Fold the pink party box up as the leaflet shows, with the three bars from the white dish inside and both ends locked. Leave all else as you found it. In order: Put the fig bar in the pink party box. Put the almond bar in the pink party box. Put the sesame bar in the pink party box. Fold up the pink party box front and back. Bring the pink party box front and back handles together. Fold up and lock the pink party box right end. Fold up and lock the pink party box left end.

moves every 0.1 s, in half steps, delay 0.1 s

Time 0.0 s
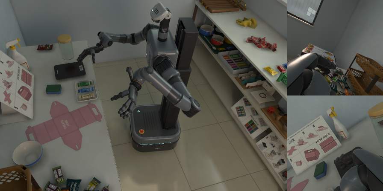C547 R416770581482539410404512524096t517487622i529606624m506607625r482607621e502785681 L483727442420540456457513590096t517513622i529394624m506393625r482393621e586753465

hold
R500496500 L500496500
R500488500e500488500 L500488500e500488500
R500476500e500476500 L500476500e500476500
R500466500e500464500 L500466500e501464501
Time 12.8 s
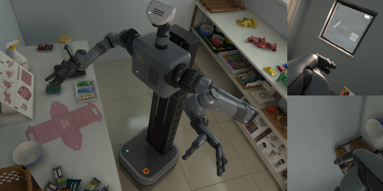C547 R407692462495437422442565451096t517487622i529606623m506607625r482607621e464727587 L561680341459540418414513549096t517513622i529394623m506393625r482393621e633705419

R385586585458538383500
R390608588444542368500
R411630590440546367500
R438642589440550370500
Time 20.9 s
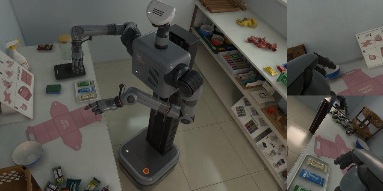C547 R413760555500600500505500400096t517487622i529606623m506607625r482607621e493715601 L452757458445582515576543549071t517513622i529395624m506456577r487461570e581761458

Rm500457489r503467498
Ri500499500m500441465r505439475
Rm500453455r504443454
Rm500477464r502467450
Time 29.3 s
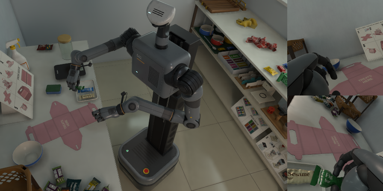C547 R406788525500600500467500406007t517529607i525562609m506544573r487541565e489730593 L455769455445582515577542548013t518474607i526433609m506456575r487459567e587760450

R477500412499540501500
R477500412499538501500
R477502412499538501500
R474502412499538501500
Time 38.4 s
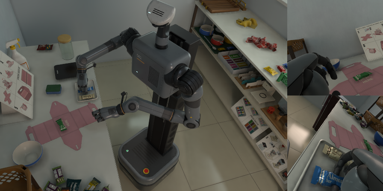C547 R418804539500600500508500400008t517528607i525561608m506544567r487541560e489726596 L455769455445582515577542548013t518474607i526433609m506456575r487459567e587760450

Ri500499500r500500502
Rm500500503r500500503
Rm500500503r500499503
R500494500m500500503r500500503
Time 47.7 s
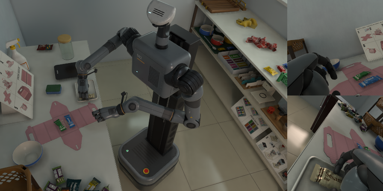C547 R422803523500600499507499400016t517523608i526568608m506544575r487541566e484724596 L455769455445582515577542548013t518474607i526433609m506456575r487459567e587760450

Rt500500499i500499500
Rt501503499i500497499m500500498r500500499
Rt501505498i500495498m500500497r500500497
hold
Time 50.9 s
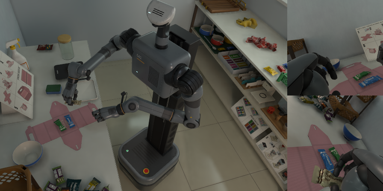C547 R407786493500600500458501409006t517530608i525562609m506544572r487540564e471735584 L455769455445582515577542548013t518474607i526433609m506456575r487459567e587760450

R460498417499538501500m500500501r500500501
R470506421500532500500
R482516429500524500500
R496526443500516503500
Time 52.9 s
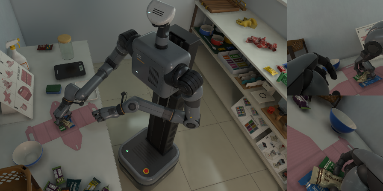C547 R398801466500600500430500428015t517524608i526568609m506544574r487540566e467752557 L455769455445582515577542548013t518474607i526433609m506456575r487459567e587760450

hold
hold
hold
hold
R500482500
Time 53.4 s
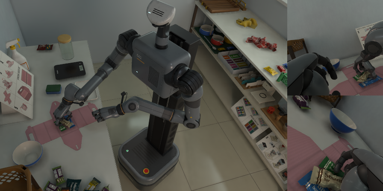C547 R398801466500600500430500428022t517519608i526573609m506544575r487540567e467752557 L455769455445582515577542548013t518474607i526433609m506456575r487459567e587760450

R500464500t501503500i500497500
R493452496500502500500t500505500i499495500
R486452491500504500500i499494500
R487468493 Le494500459
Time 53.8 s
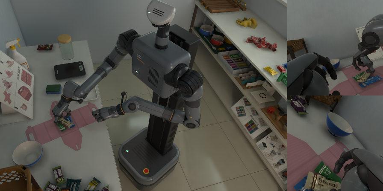C547 R397793466500600500430500429018t517522608i526570609m506544575r487540567e465751558 L455769455445582515577542548013t518474607i526433609m506456575r487459567e587760450

R494488497t500502500 Le488498418
Le483492401
Rt500498499i500498499 Le477486403
Rt501501499i500496498m500500498r500500498 Le471480403
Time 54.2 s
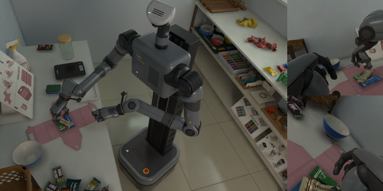C547 R396790465500600500429500430013t517525608i526567609m506544575r487540567e463751557 L455769455445582515577542548013t518474607i526433609m506456575r487459567e585759436

Rt500499500i500500499m500501500r500500499 Le467474407
Rt500502499i500499499m500500499r500500499 Le463468411
Rt499501500i500503501m500500501r500500501 Le458464415
Rt500501500 Le455458421
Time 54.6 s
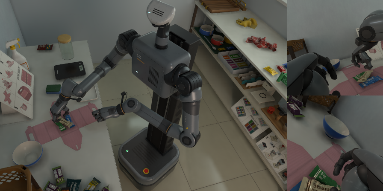C547 R396790465500600500429500430013t517525607i526565608m506544574r487541566e463751557 L455769455445582515577542548013t518474607i526433609m506456575r487459567e578754416

Le451454425
L500498500e449450432
L499498499500500500500e446448438
Le446444443
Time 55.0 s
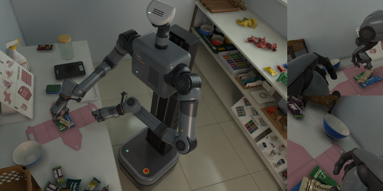C547 R396790465500600500429500429013t517526607i526567609m506544575r487541567e463751557 L455769455445582515577542549013t518474607i526433609m506456575r487459567e568744400

Le443442449
Le442438456
Le440436463
Le440436469
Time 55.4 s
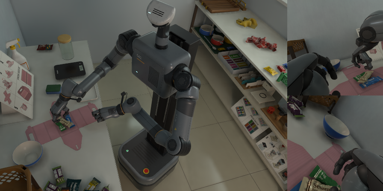C547 R396790465500600500429500429013t517526607i526567609m506544575r487541567e463751557 L455769455445582515576542549013t518474607i526433609m506456575r487459567e556732390

R478500485500506500500 L498504510499498496500e447460487
R447498465500514500500 L495510521499496490500e456494509
R425500450500520500500 L491518537499492482500e454520530
R417504447500524500500 L489524549498488474500e444536548
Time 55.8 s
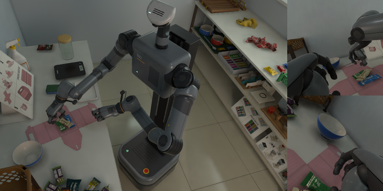C547 R389790460500600500424500434013t517526607i526567609m506544575r487541567e460751551 L454771457448585514577539550013t518474607i526433609m506456575r487459567e545724387

R417504447501524501500 L486526560497486470500e435542565
R417504447500524503500 L487530568495484469500e431542576
R417504447499522501500 L485530569495484466500e434538585
R415504445499522501500 L485532569495484466500e439534593
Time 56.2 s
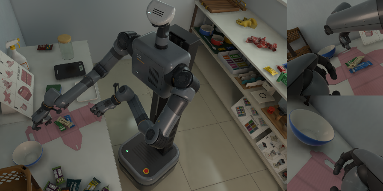C547 R371791449501600500414501449013t517526607i526567609m506544575r487541567e451749533 L452777470467594507578523558013t517474607i526433609m506456575r487459567e532732399

R418506448500522503500 L485532569495484466500e445528596
R426508454500520503500 L485534569497484467500e451520599
R449516466500516503500 L484540567497486470500e449504592
R474524484 L481546562498488477500e448482579
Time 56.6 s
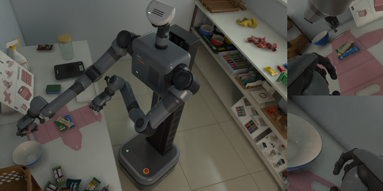C547 R355793438501600500408501462013t517526607i526567609m506544575r487541567e442739513 L450785485491600502574505567013t518474607i526433609m506456575r487459567e520738420

R492524497 L482546548498492486500e455474557
R497512500500502500500 L485542531e473482539
R500502500 L493528515e491496520
hold
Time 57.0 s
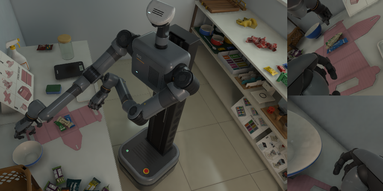C547 R352796437500600500407500465013t517526607i526567609m506544575r487541567e441736506 L446795494501600500571500570013t518474607i526433609m506456575r487459567e511735434

hold
hold
R500512503 L497516503
R501524504 L497530506
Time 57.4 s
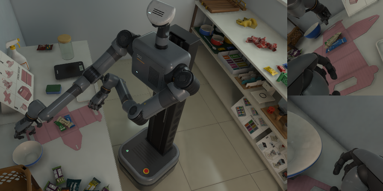C547 R352796437500600500406500465013t517526607i526567609m506544575r487541567e441736506 L446795494500600500571500570013t518474607i526433609m506456575r487459567e511735434

R501530501 L498534504
R503530500 L501532501
R501524499 L501528499
R500520500 L500522500
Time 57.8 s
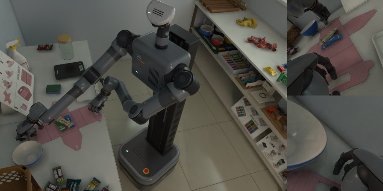C547 R353803437500600500406500465013t517526607i526567609m506544575r487541567e442735504 L446803495500600500571500570013t518474607i526433609m506456575r487459567e512736437

R500512500 L501514501
R500508500 L501508501
Le506508503
L500500500
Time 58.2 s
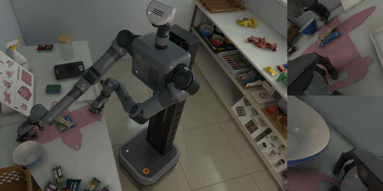C547 R353805437500600500406500465013t517526607i526567609m506544575r487541567e442735502 L446805495500600500571500570013t518474607i526433609m506456575r487459567e512737438

hold
Rt500502500i500497500 Lt500498500i500502500
Rt500505500i500495500 Lt500495500i500505500
hold
Ri500495500 Li500505500
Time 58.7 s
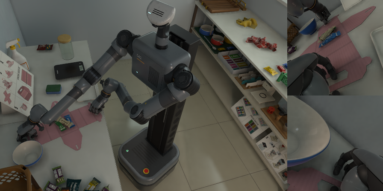C547 R353805437500600500406500465010t517528607i526565609m506544575r487541567e442735502 L446805495500600500571500570010t518472607i526435609m506456575r487459567e513738438

Ri500495500 L500500500i500505500
Lt500499500i500505500
Rt500501500i500496500 Lt500498500i500505500
Rt500502500i500496500 Lt500497500i500505500
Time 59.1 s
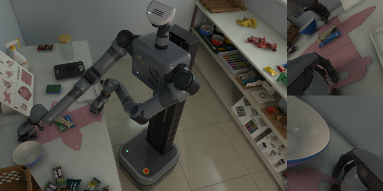C547 R353805437500600500406500465003t518531607i525559609m506544575r487541567e442735502 L446805495500600500571500570003t518469607i525442609m506456575r487459567e513738438

Rt500503500i500496500 Lt500496500i500499500
Rt500504500i500498500 Lt500501500i500501500
Rt500499500i500499500 Lt501492496i499508495m500500498r500500498
Rt501508496i499492495m500500499r500500498 Lt502484491i499516489m500500497r500500497
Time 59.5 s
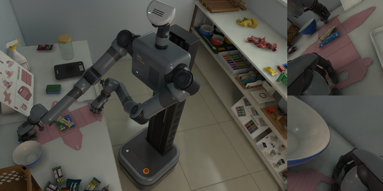C547 R353805437500600500406500465001t518533608i525556609m506544575r487541567e442735502 L446805495500600500571500570001t517467608i525443609m506456575r487459567e513738438

Rt502517491i499484489m500500497r500500497 Lt504477487i499521484
Rt504523487i499479484 Lm500500497r500500497
Rm500500497r500500497 Lt504476486i498522484m500500497r500500497
Rt504524487i498478484m500500497r500500497 Lm500500497
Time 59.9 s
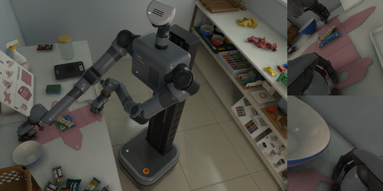C547 R353805437500600500406500465000t517533607i525556609m506544572r487541564e442735502 L446805495500600500571500570000t517467608i525444609m506456572r487459564e513738438

Rt504524486m500500497 Lm500500497r500500497
Ri498478483m500500497r500500497 Lm500500497
hold
Rm500500497r500500497 Lm500500497r500499497
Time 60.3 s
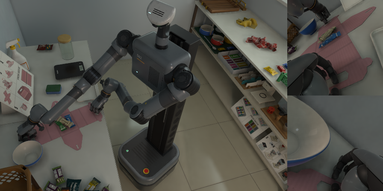C547 R353805437500600500407500464000t517533608i525556610m506544569r487541561e442735502 L446805495500600500571500570000t517467608i525445610m506456568r487459560e513738438

Re494496508
Re485492517
R500504500m500500497r500501498e481490521 Lm500499498r500499498
R501504499e483488519
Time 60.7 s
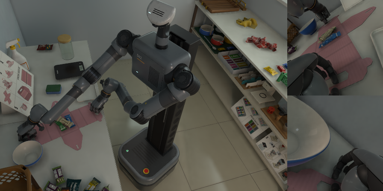C547 R353805437500600500406500465000t517533608i525556610m506544566r487541558e441734504 L446805495500600500571500570000t517467608i525445610m506456566r487458558e513738438

Re481486518
Rm500501499r500502499e483482517
R503506500e481482515
Re481480512
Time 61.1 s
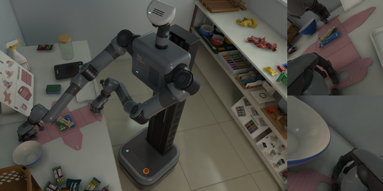C547 R353805437500600500406500465000t517533608i525556610m506544564r487542557e437731508 L446805495500600500572500570001t517467608i525445610m506455564r486458556e513738438

R501506501e483482511
R500502508499502501500e487488524 L503498500503502497500
R500496517496504504500 L504492499504504493500
R499488523493506510500 L506490500504504493500
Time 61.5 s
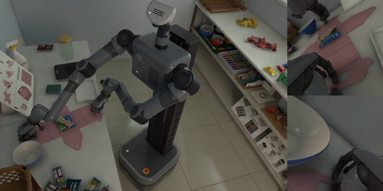C547 R353805438499600500406499465001t517533608i525556610m506545563r486543556e433727511 L446805495501600501572499569001t517467608i525445610m506455564r486458556e513738437

R501480524490506515500 L506492500503506494500
R504474524487506524500 L504492499503504494500
R508470520485504528500 L503490497504504493500
R512466516482502531500 L500486497507502487500
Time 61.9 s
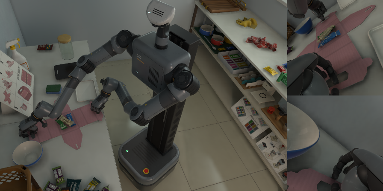C547 R352801442487599493406486470000t517534608i525556610m506545563r486543556e432730524 L448803495506600504574493566001t517467609i525445610m506455564r486458556e513738435

R515466513481502532500 L494482494509502480500e486482488
R517470512481502529500 L490476493512500475500e475468485
R518476510484500526500 L486470491516500471500e471462486
R521480510485498525500 L483468488516500468500t505475484m500500499e468454486
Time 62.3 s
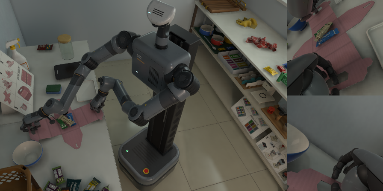C547 R353794445468593483410464474000t517534608i525556610m506545563r486543556e435734536 L448800495517598509574481564001t517468609i525446610m506455564r486458556e511734432

R521484510487498524500 L481468485518498467500e465448489
R521486510488500522500 L478470485516498468500e466450496
R521486510487500521500 L474468484516498471500e470454503
R521488510487500521500 L472468482512500475500e473454506
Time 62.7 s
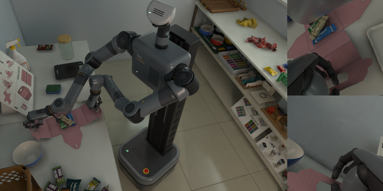C547 R356788447451583473419446479000t517534609i525556610m506545563r486543556e439737542 L447794494539589522567456560001t517468609i525446610m506455563r486458556e504725430

R518492510488500519500 L471470481509500480500e474456508
R506504503498500504500 L474478484506498489500e480464505
R492516494509500486500 Le489474500
R482526490515500475500 L501508499497500506500
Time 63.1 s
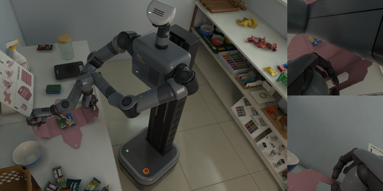C547 R358785448440573467427433484000t517534609i525556610m506545563r486543556e441739544 L442787492554579530558440555001t517468609i525446610m506455563r486458556e499716432

R482528490516498471500e481486477 L517524506493500513500
R485528490516498471500e474478475 L522532509487498521500
R485528490516500471500e474476470 L521532510482498528500
R485530490516500471500 L517530509482498531500
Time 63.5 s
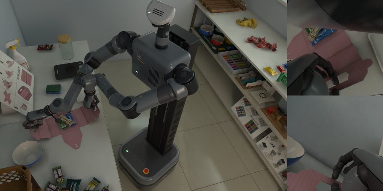C547 R355789446454585474417448478000t517534609i525556610m506545563r486543556e437736540 L444790493549583528561445557001t517468609i525446610m506455563r486458556e500716430

R486530491516500474500t504518489i499482487 L514526506485500528500t504480489i499516487
R492522494510500482500t501507497i499493496 L508516503490500518500t501493497i499506497
R497510497505500490500t500499500i500501500 L503508500t500501500i500499500
R499504499503500494500t500498500 L501504501498500504500t500502500
